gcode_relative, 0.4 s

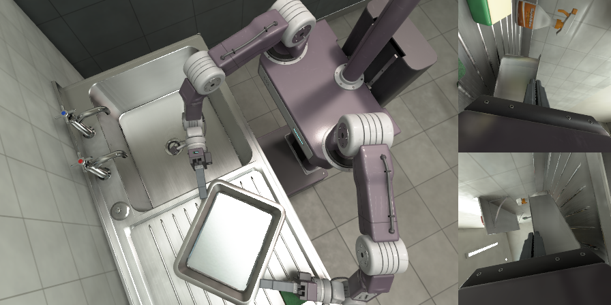R 490 113 125, 27 96 -1, -1 0 -100, 2. L 437 430 125, 85 -53 -1, 1 0 100, 2. Camera 473 276 1090, -12 -26 -96, -90 43 0

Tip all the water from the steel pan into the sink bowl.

T1 G91 G1 X0.5 Y-0.1 Z5.7 A0.0 B0.0 C0.0 S0.2
T2 G91 G1 X0.4 Y-0.1 Z5.8 A0.0 B0.0 C0.0 S0.2
